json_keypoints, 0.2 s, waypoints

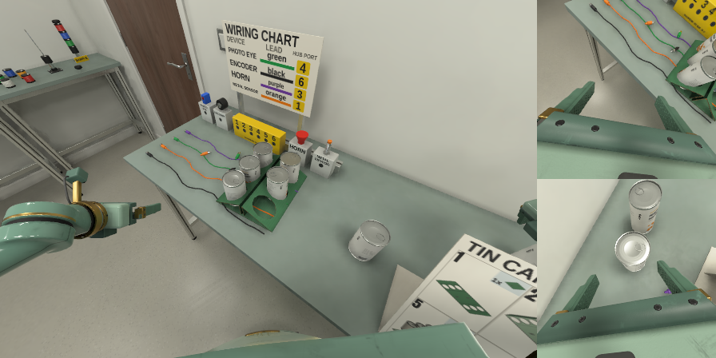R 254 -676 1007, -5 -57 -82, -100 6 2, 102. L 436 312 1019, 67 -7 -74, -10 -100 0, 106. Base. Camera 120 -8 1448, 66 -6 -75, -10 -100 0
{"right": {"points": [259.5, -607.4, 1105.6, 314.8, -679.3, 1006.1, 192.9, -672.1, 1008.1]}, "left": {"points": [355.1, 320.2, 1107.4, 429.5, 249.4, 1019.0, 441.8, 374.7, 1018.8]}, "base": [0.0, 0.0, 0.000]}

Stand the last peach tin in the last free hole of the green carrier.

{"right": {"points": [243.0, -655.5, 1103.6, 290.4, -733.6, 1004.6, 169.8, -713.7, 1006.7]}, "left": {"points": [355.3, 320.3, 1107.5, 429.7, 249.7, 1019.0, 442.0, 374.9, 1018.9]}, "base": [-0.1, -0.2, 0.000]}
